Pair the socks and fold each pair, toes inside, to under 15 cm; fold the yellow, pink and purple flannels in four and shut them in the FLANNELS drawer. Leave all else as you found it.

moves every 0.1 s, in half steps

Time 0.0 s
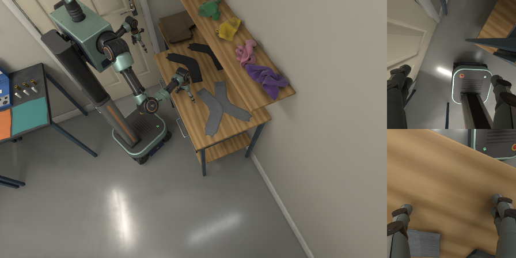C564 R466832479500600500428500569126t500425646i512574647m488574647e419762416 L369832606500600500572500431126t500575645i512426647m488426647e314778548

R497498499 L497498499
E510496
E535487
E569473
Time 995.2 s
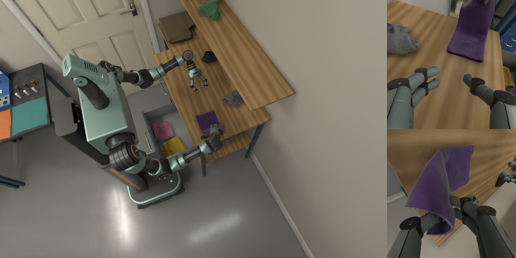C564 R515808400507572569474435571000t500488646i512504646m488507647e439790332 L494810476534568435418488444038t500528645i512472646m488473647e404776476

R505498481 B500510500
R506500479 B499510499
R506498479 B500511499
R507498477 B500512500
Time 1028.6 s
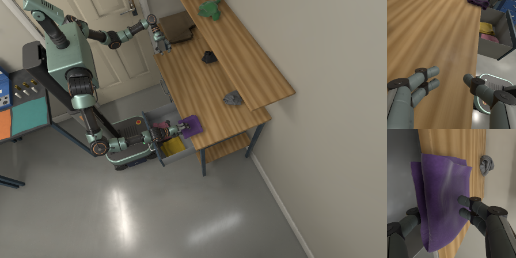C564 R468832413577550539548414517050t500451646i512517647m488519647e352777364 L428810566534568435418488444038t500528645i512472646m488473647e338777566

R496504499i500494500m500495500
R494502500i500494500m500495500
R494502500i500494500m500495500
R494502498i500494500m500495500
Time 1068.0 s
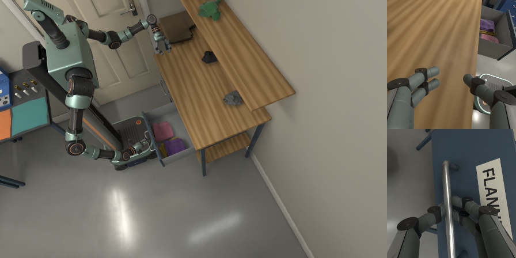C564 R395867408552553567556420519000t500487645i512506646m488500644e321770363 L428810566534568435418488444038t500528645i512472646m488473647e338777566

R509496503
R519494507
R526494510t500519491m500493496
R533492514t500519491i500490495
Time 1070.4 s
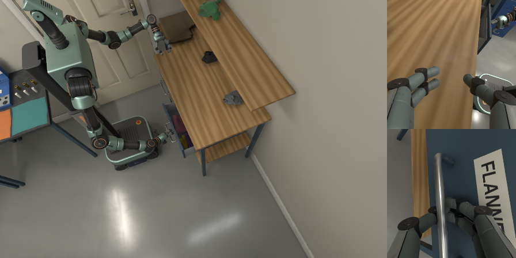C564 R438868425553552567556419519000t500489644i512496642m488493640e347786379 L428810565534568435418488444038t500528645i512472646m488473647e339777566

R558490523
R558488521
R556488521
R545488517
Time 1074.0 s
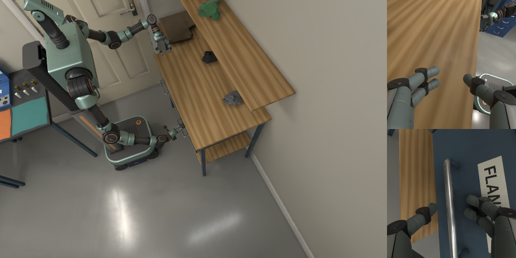C564 R454868431552553567556420519046t500468645i512532646m488530644e360789387 L428810566534568435418488444038t500528645i512472646m488473647e338777566

R500492500i500499500m500525501
R502492501
R502492501m500519502
R502492501m500517502
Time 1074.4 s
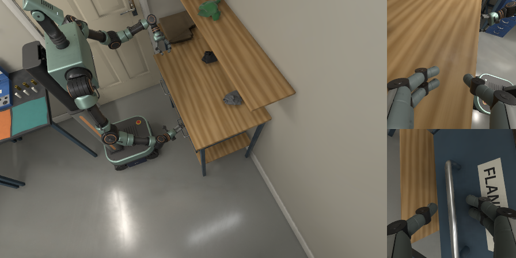C564 R453867431552553567556420519049t500468645i512532646m488537646e359789386 L428810565534568435418488444038t500528645i512472646m488473647e338777566

R501492503m500515502
R501490503m500513502
Rm500511502
R502494501m500509502
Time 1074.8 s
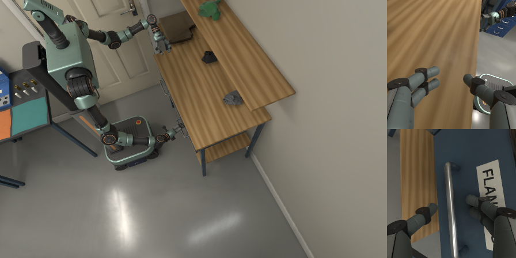C564 R452866431552553567556420519050t500468645i512532646m488538647e358789386 L428810565534568435418488444038t500528645i512472646m488473647e338777566

Rm500508501
Rm500507501
Rm500505501
R502494501m500504501
R493488491m500503501 L492494499
R482482479m500503501 L486492497
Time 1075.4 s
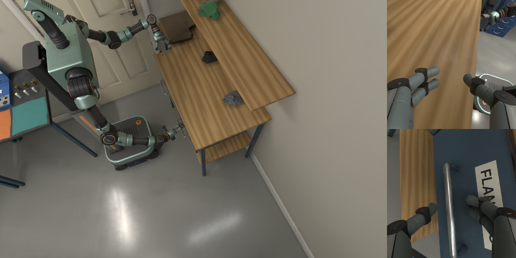C564 R452865430552553567556419519050t500468645i512532646m488538648e357788384 L428810566534568435418488444038t500528645i512472646m488473647e338777566

R472478471m500499500 L481490495
R471476470m500493498 L481488493
R472476471m500492498 L482490496
R476480472 L484490496
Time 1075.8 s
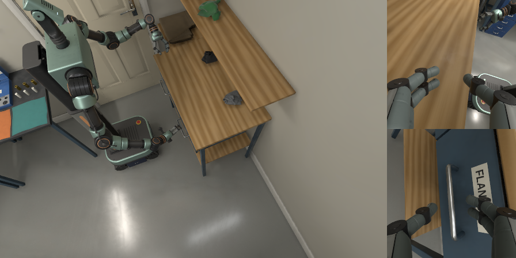C564 R447861424552553567556420520048t500468645i512532646m488534647e351785376 L424808565534568435418488444038t500528645i512472646m488473647e334778567

R485486484
hold
hold
hold
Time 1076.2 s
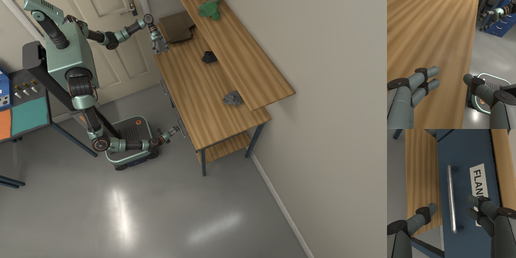C564 R445859422552553567556420520047t500468645i512532646m488531646e349783374 L423807564534568435418488444038t500528645i512472646m488473647e333779567

hold
hold
R499498497
hold
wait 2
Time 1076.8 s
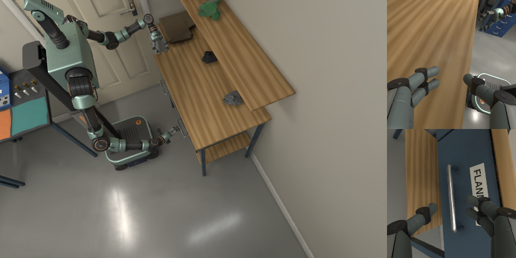C564 R445859422552553567556420520047t500468645i512532646m488531646e349783373 L423807564534568435418488444038t500528645i512472646m488473647e333779567

R492490493499498502500t500491500i500508500m500509500 L492496499t500509500i500492500m500491500
R487484484498498506500t500483500i500517500m500517500 L486492497t500517500i500483500m500483500
R482480480497498508500t500476500i500524500m500524500 L482490496t500524500i500476500m500476500
R481480482499498508500t500474500i500526500m500526500 L482490496t500525500i500474500m500474500
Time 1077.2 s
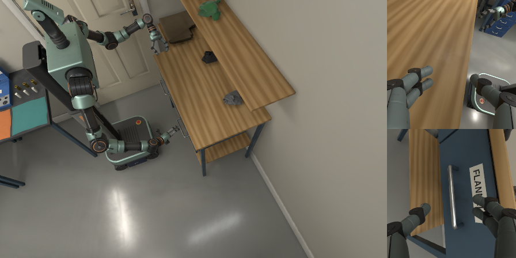C564 R443857419550555567559422521077t500452646i512547647m488547647e348781369 L421806564534568435418488444069t500544646i512457647m488458647e331779567

R483480483499498508500t500473500i500526500m500526500 L484492498t500527500i500473500m500475500
R483480483499498508500i500516500m500515500 L484492498t500522500i500481500m500477499
R483480483499498508500t500491500i500510499m500510499 L484492496t500512500i500489500m500485499
R483478481499498508500t500497499 L484492496t500505500i500493499
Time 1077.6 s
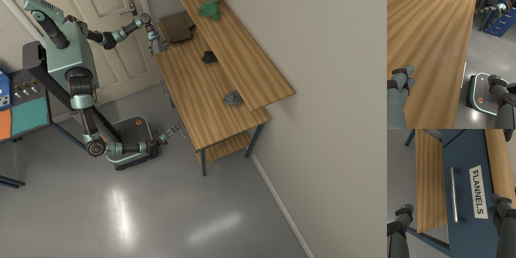C564 R439853416545559567563426523126t500426646i512572647m488571647e347776363 L418805563534568435418488444126t500572646i512430647m488428647e327780568

R483480481499498508500t500499500 L484490496t500504499
R483480483499498508500 L484490496t500502499
R482480485499500508500 L484492496t500501500
R484478486498500506500 L484492496
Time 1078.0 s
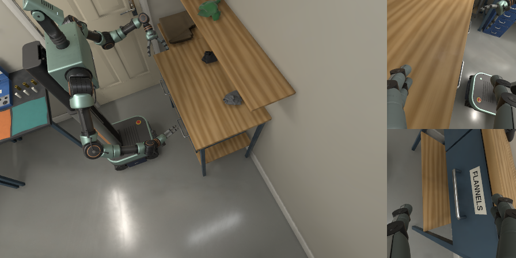C564 R436849412541562567567430524126t500425646i512573646m488574646e347770356 L416804563534568435418488444126t500575645i512427646m488426646e324780569

R484478486498500506500 L484490498
R483478487497498508500 L484490498
R485478488499498508500 L484492496
R485480488499500508500 L484492496
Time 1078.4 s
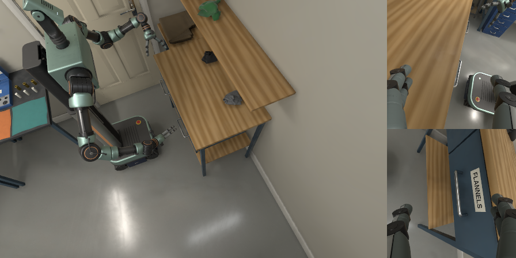C564 R433845409537565566571434525126t500425646i512573646m488574646e348762350 L413802562534568435418488444126t500575646i512427646m488426646e321780570

R484480486497500508500 L484490496
R483478487497498508500 L484492498
R483478487497498508500 L484492498
R483480487499500508500 L484492496
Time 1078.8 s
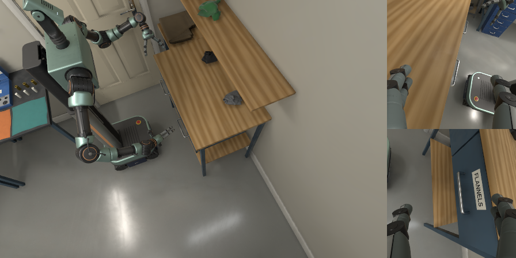C564 R430841407533569565574439527126t500425646i512573646m488574646e351753344 L410800561534568435418488444126t500575646i512427646m488426646e317780572

R490488492
hold
L497498501
hold
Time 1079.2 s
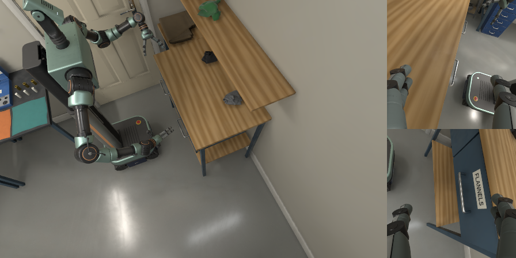C564 R428840406532569565576440527126t500425646i512573646m488574646e353750343 L409800561534568435418488444126t500575646i512427646m488426646e316779572

hold
L498498499
hold
hold
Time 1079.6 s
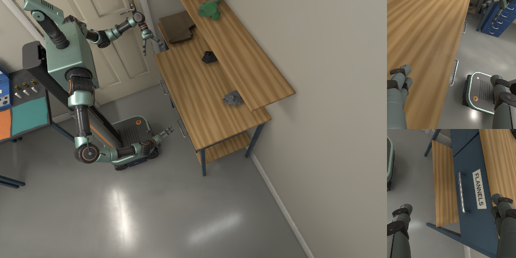C564 R428840406532569565576440527126t500425646i512573646m488574646e353750343 L408800561534568435418488444126t500575646i512427646m488426646e316779572

hold
hold
hold
hold
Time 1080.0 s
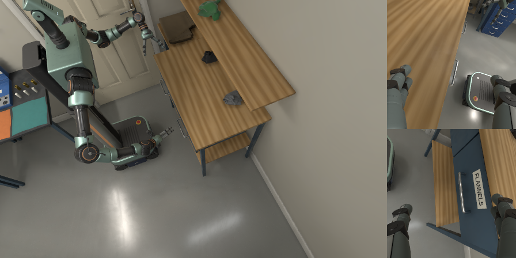C564 R428840406532569565576440527126t500425646i512573646m488574646e353750343 L409800561534568435418488444126t500575646i512427646m488426646e316779572

done
